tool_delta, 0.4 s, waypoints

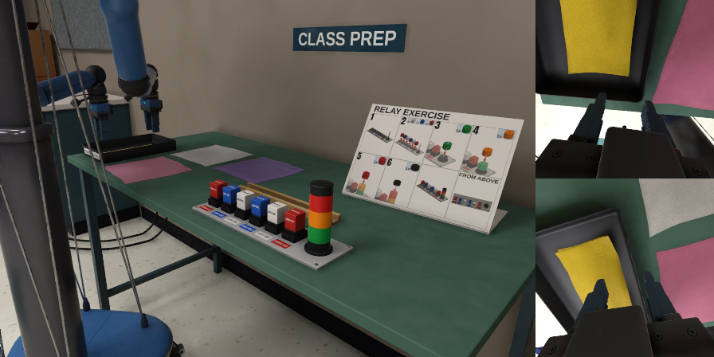R -480 327 1650, 0 100 0, 63 0 -78, 52. L -639 328 1522, 0 100 0, 63 0 -78, 52. Base. Camera 436, 0 31 95, 100 -1 0

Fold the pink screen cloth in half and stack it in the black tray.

R500499500 L500500500 B478479500
